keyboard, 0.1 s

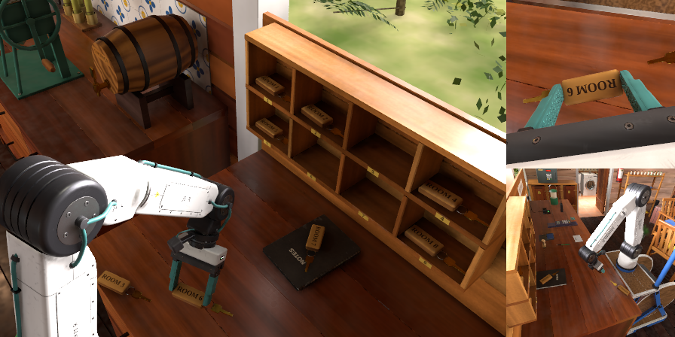R -148 937 611, -23 84 -49, -89 1 45, 79. Camera 1008, 0 68 74, 100 1 0

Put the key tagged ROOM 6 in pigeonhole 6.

> d6 r5 w5 i1 q4 l2 x10
